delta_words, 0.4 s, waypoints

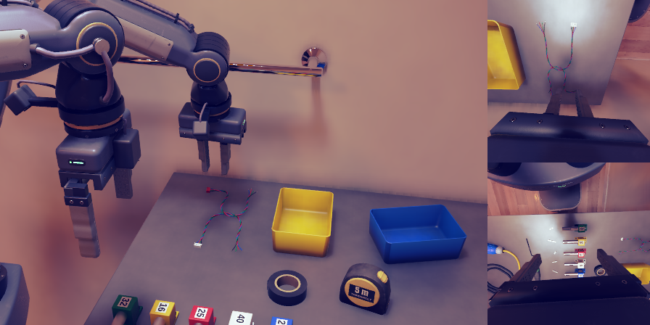R -165 397 558, 0 100 0, 14 0 99, 110. L -53 530 905, 2 99 16, -97 -2 23, 26. Camera 629, 0 50 87, 100 0 0

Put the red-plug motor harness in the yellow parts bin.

R right 0 L right 8 down 49 away 8 ccw 5 tipright 1
